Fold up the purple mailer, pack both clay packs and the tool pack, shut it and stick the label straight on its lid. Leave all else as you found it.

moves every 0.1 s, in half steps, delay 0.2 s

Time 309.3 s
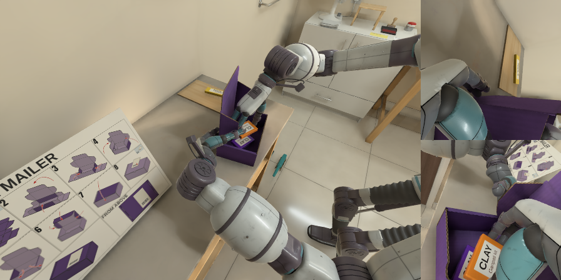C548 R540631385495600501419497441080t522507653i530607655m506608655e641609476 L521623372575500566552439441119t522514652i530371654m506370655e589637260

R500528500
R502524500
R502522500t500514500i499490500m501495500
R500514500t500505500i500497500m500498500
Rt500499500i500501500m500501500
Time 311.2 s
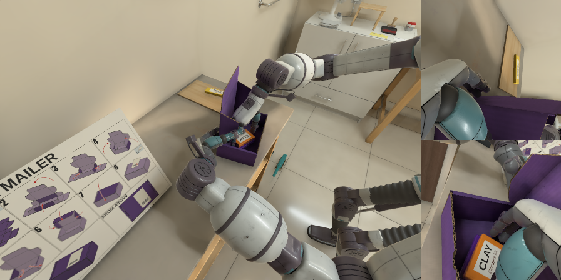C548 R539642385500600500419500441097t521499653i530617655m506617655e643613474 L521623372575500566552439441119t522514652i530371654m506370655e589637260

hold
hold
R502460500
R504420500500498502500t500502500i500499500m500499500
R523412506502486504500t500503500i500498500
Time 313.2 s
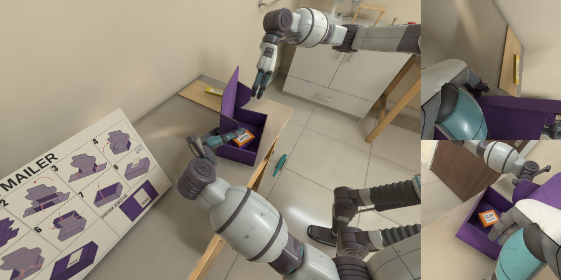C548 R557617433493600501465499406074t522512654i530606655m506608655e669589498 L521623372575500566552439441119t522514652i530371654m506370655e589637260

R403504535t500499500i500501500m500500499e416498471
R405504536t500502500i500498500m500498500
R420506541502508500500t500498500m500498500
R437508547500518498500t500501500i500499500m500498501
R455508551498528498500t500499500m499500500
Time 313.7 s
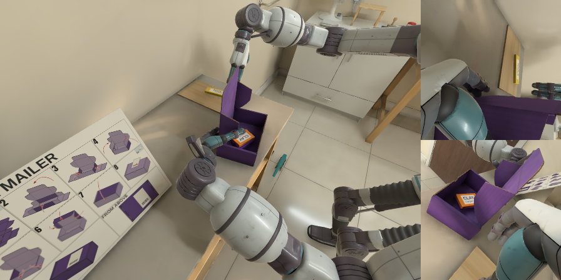C548 R532618444494600501468499405071t522514653i530604655m506606654e648590490 L521623372575500566552439441119t522514652i530371654m506370655e589637260

R465510552498534498500t500504500i500498500m500499500
R470510556498536498500t500501500i500499500m500498500
R470510556498536498500t500503500i500496500m500495500
R472510555498538498500t500503500i500498500m500498500
R473510551498536498500t500509499i500494499m500497499
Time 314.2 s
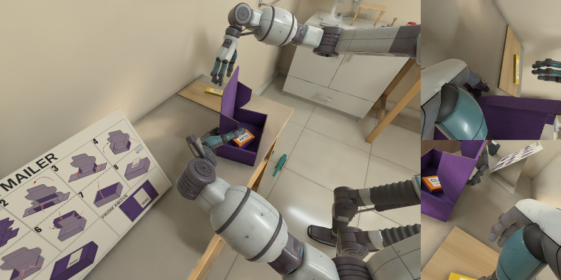C548 R521620457497600499443498418067t522515653i530602655m506603655e643589488 L521623372575500566552439441119t522514652i530371654m506370655e589637260

R483508532498522500500t500499500i500500499m500499500
Rt500498500i500499500m500499500
R500502502i500501500
Re504494504
hold
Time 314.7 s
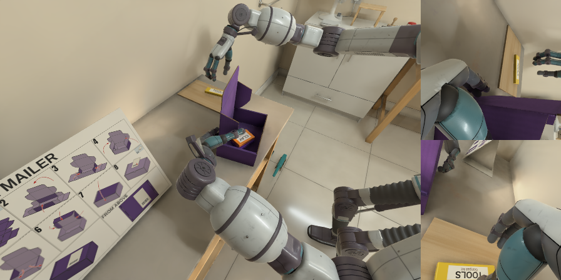C548 R517621465498600498428497431061t522518653i530599654m506600654e643589489 L521623372575500566552439441119t522514652i530371654m506370655e589637260

hold
R500522500500486500500
R500542500500470500500m500499500
R498552502500464500500
R498550502500464500500
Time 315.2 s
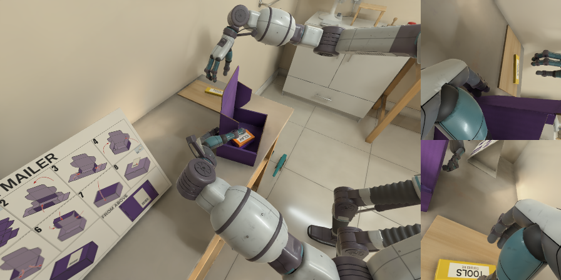C548 R517623466498600498431497428062t522517653i530599654m506600654e643589488 L522623372575500566552439441119t522514652i530371654m506370655e589636260

R500550502500464500500
R500548502500466500500t500501500i500499500m500499500
R500540500502480498500t500504500i500498500
R498532500502494498500t500501500i500499500m500499500
R500528502t500502500i500499500m500499500
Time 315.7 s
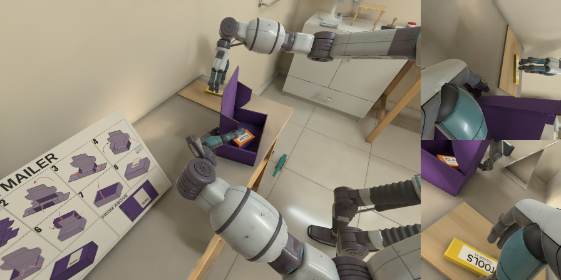C548 R517637466498600497459496409061t522517653i530599654m506599654e635593482 L521623372575500566552439441119t522514652i530371654m506370655e589636260

R502528500t499500500m500499500
R500518498m500499500
hold
R500500500
Rt500502500i500499500m500498500
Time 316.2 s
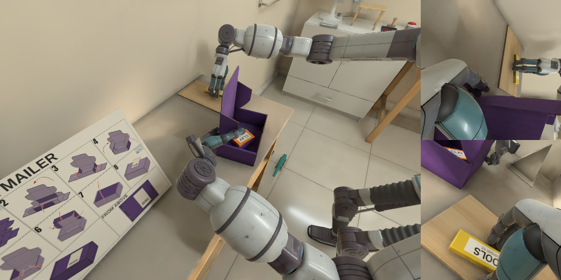C548 R517644466499600497461497408058t521519653i530597654m506597654e633595480 L521623372575500566552439441119t522514652i530371654m506370655e589636260

Rt500505500i500495500m500495500
Rt500508500i500492500m500492500
Rt500510500i500490500m500490500
Rt500511500i500489500m500489500
Rt500502500i500499500m500499500
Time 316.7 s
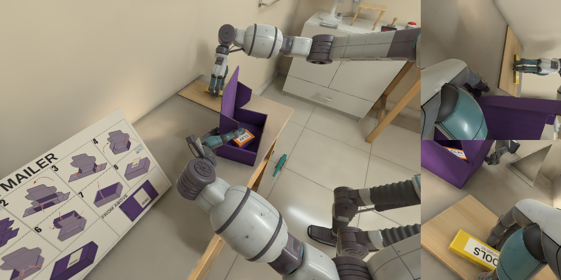C548 R517644466499600498461497408045t521525653i530591654m506591654e633595480 L521623372575500566552439441119t522514652i530371654m506370655e589636260

Rt501507498i500497499m500499499
Rt501514496i500493498m500497498
Rt501516496i500490498m500495498
hold
Rt501515497i500489498m500493498
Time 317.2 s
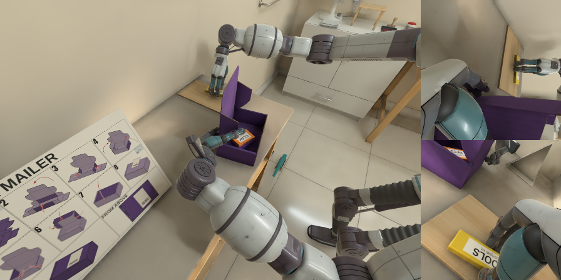C548 R517644466499600498461497408035t521531653i530587654m506586654e633595480 L521623372575500566552439441119t522514652i530371654m506370655e589636260

hold
hold
R500460500e499480510
R500418500e498464518
R502396498e498458518
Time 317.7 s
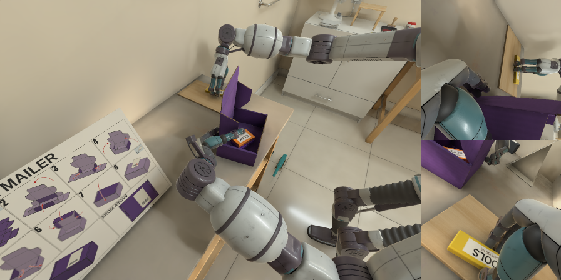C548 R517644466499600497461497408035t521530653i530586654m505586654e633595480 L521623372575500566552439441119t522514652i530371654m506370655e589636260

R509404489500498500500
R521430455502494504500
R538466422505490506500
R546482407507490505500
R552480408505492506500
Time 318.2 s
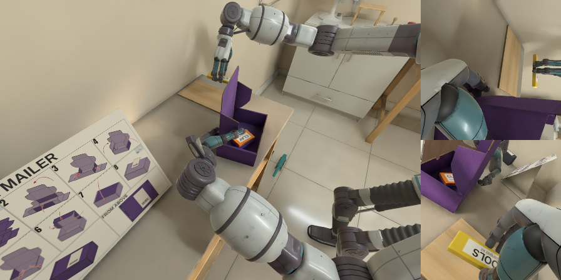C548 R520621460497600499464498407035t521530653i530586654m505586654e635587485 L521623372575500566552439441119t522514652i530371654m506370655e589636260

R573488428500502504500e564508529
R591496450498514502500
R603500463496522500500
R605498465496522500500
R603500463496522498500
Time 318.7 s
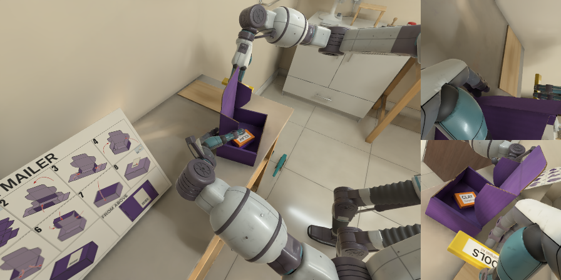C548 R539617440493600504461501408035t521530653i530586654m505586654e651590492 L521623372575499566552439441119t522514652i530371654m506370655e589637260

R598500459496524498500
R578500455496528502500
R557500450496532504500e564480517
R540500443496534504500e539486510
R528502439496536504500
